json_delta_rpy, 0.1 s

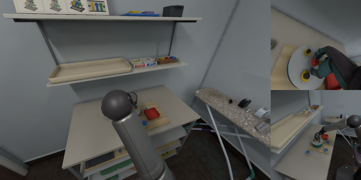R 629 -59 111, -2 2 -100, 93 -37 -2, 37, tips 15 20 124, 24 73 125, 6 72 125, -10 41 66, -21 39 60. Base. Camera 25 123 740, 77 -29 -57, -35 -94 0

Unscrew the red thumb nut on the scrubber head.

{"arm": {"position": {"x": 0.0, "y": 0.3, "z": 0.4}, "rotation": {"roll": -0.2, "pitch": -0.1, "yaw": -9.7}}}
